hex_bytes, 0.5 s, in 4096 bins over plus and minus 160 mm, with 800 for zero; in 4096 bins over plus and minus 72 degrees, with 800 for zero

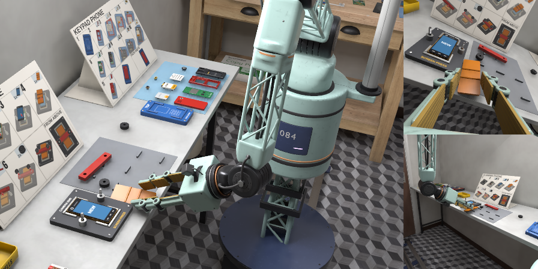R -88 1015 1188, -78 52 35, 24 -28 93, 53. Camera 1051, 4 56 83, 100 -7 0

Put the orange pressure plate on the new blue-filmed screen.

A2087A6D18097F3823BB3
